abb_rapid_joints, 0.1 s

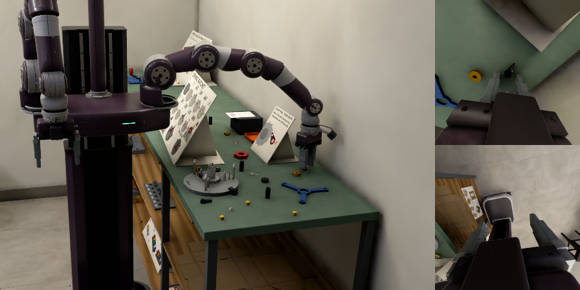R joints -7 -3 39 120 0 24 7, 313 -155 173, 0 0 -100, 0 -100 0, 94. L joints 81 70 14 46 0 49 125, 148 724 25, 1 1 -100, -45 90 0, 33. Torso joints 792. Base. Camera 1809 -182 756, -89 30 -34, 30 95 4
T_ROB_R: MoveAbsJ [-7.2,-2.5,38.8,120.2,0.0,23.5,7.2], vmax, fine, tool0;
T_ROB_R: g_MoveTo 94.0;
T_ROB_L: MoveAbsJ [80.8,70.2,14.3,45.9,0.3,49.1,125.5], vmax, fine, tool0;
T_ROB_L: g_MoveTo 33.4;
Set_torso [791.6];
Set_base [0.0,0.0,0.0];

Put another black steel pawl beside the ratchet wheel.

T_ROB_L: MoveAbsJ [80.7,71.6,14.4,45.2,0.4,48.2,125.4], vmax, fine, tool0;
